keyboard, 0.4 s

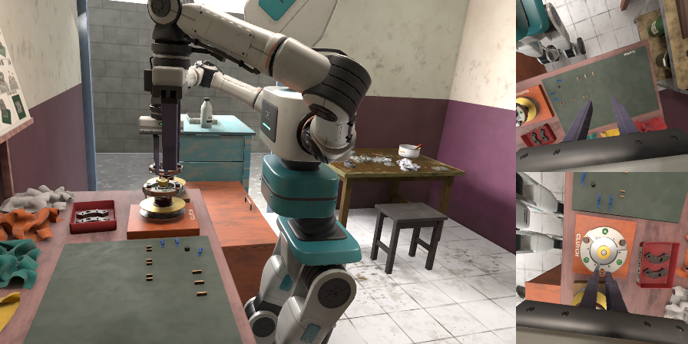R -279 361 1159, 0 100 0, -97 -1 -24, 15. L -146 191 685, 0 100 0, 10 0 -99, 44. Base. Camera 1368, 2 29 96, 100 -7 0

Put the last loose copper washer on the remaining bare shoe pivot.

R> d1 f4 w2 q1 x15
